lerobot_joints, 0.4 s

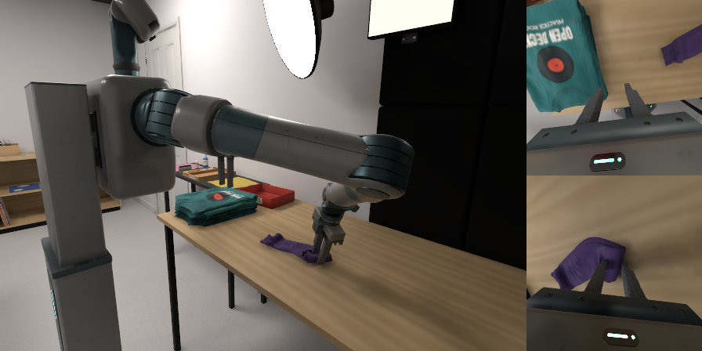R joints 72 63 -103 111 -104 45 -106, 530 -293 24, 16 34 -93, -38 -84 -38, 34. L joints 82 41 -86 128 85 -93 87, 465 160 198, 0 0 -100, 0 -100 0, 51. Torso joints 752. Base. Camera -214 -867 512, 64 74 -22, 76 -65 0
{"right_j1.pos": 71.7, "right_j2.pos": 62.9, "right_j3.pos": -102.9, "right_j4.pos": 111.3, "right_j5.pos": -103.7, "right_j6.pos": 44.8, "right_j7.pos": -105.6, "right_grip.pos": 27, "left_j1.pos": 82.3, "left_j2.pos": 40.9, "left_j3.pos": -85.8, "left_j4.pos": 128.5, "left_j5.pos": 84.8, "left_j6.pos": -92.9, "left_j7.pos": 87.2, "left_grip.pos": 39, "t1.pos": 752.3, "forward.pos": 0.0, "left.pos": 0.0, "turn_left.pos": 0.0}

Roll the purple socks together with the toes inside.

{"right_j1.pos": 71.8, "right_j2.pos": 62.3, "right_j3.pos": -102.7, "right_j4.pos": 111.2, "right_j5.pos": -103.8, "right_j6.pos": 45.2, "right_j7.pos": -105.0, "right_grip.pos": 17, "left_j1.pos": 82.4, "left_j2.pos": 40.9, "left_j3.pos": -85.8, "left_j4.pos": 128.4, "left_j5.pos": 84.8, "left_j6.pos": -92.9, "left_j7.pos": 87.2, "left_grip.pos": 39, "t1.pos": 752.3, "forward.pos": 0.0, "left.pos": 0.0, "turn_left.pos": 0.0}
